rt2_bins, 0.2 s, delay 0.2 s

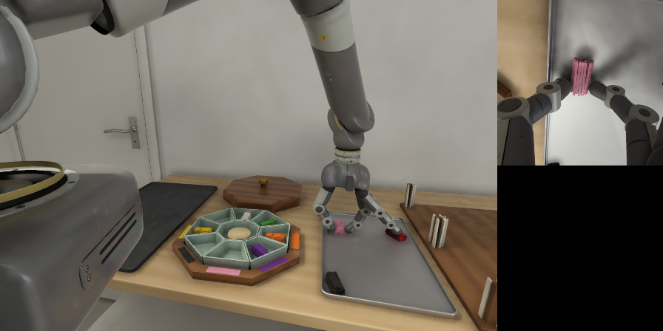R 484 -467 848, 4 0 -100, -17 -98 -1, 23, tips 0 -24 176, 30 122 159, 0 22 178, -30 125 157. Base. Camera -155 -222 1193, 96 -1 -27, -2 -100 -2

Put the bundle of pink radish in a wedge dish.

0 128 128 128 128 128 128 246 128 130 127 128 123 133 128 125 127 128 122 133 128 128 128
